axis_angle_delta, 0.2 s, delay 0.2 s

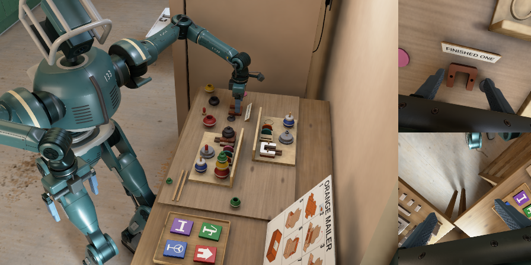R 392 -278 262, 0 0 -100, 0 100 0, 110. L 279 574 56, 1 0 -100, 51 -86 0, 75. Base. Camera 1112 -556 1088, -52 55 -65, 74 68 -2

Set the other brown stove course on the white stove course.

right position: 0.0 0.0 0.0
left position: -0.1 0.1 -0.7; rotation: 0.70 0.61 0.37 0.2; gripper: 6.7
base: 0.0 0.0 0.0
